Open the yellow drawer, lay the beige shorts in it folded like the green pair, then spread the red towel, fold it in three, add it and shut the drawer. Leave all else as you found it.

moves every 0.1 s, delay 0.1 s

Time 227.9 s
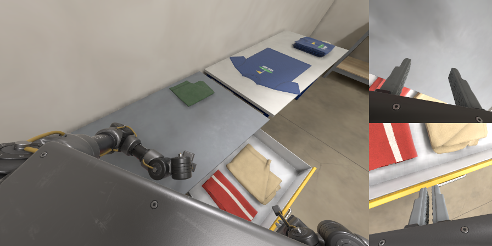C555 R606680245525594521574467559007e648596200 L508669308515591540532458585062e432623318 E520554

R522506498496500505493e508480492
R523506499496500506500
R523507499496500506500
R524507498498500504500
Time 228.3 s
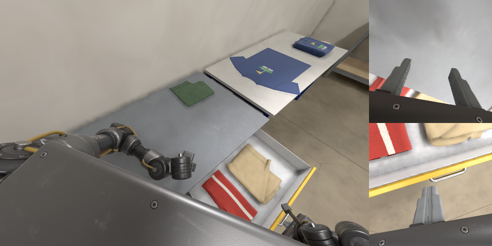C555 R615683245519597515576476561000e651589198 L508669308515591540532458585062e432623319 E520554

R525507497501500503500
R527508495502500503500
R529509494502500503500
R527510495502500503500
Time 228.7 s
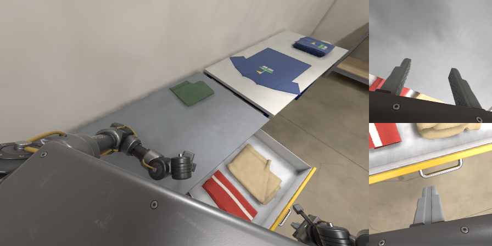C555 R626686243513598514577480561000e653581193 L508669308515591540532458585062e432623319 E520554

R524511496502500503500
R521512497502500503500
R517514498503500503500
R513516500504500503500
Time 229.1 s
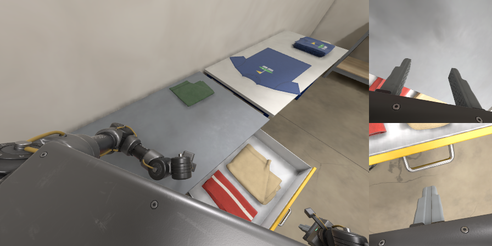C555 R636691241509598517578482560000e654577191 L508669308515591540532458585062e432623318 E520554

R510518503506500503500
R509521504508500503500
R507522503508500503500
R505522502507501504500
